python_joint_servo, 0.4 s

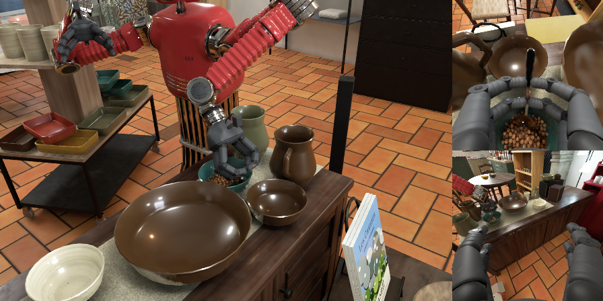R joints 85 36 -37 131 -107 72 -63, 505 -7 324, 47 79 -40, 86 -52 -1, 126, tips 18 -74 147, 18 74 147, -18 74 147, -18 -74 147. L joints -11 125 4 116 -111 75 36, 489 582 92, 13 66 -74, 98 -18 0, 4, tips 18 11 130, 18 -9 130, -18 -8 130, -18 8 130. Torso joints 213. Camera 1085 1054 619, -64 -57 -51, -64 77 -5
right.servo_j([1.479, 0.624, -0.647, 2.278, -1.871, 1.253, -1.106])
right.gripper.move(0.126)
right.move_thumb(0.018, -0.074, 0.147)
right.move_index(0.018, 0.074, 0.147)
right.move_middle(-0.018, 0.074, 0.147)
right.move_ring(-0.018, -0.074, 0.147)
left.servo_j([-0.198, 2.177, 0.071, 2.018, -1.929, 1.313, 0.632])
left.gripper.move(0.004)
left.move_thumb(0.018, 0.011, 0.130)
left.move_index(0.018, -0.009, 0.130)
left.move_middle(-0.018, -0.008, 0.130)
left.move_ring(-0.018, 0.008, 0.130)
torso.move(0.213)

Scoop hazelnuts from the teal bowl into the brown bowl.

left.servo_j([-0.167, 2.117, 0.078, 1.962, -1.810, 1.269, 0.496])
left.gripper.move(0.000)
left.move_thumb(0.018, 0.009, 0.128)
left.move_index(0.018, -0.005, 0.128)
left.move_middle(-0.018, -0.006, 0.128)
left.move_ring(-0.018, 0.006, 0.129)
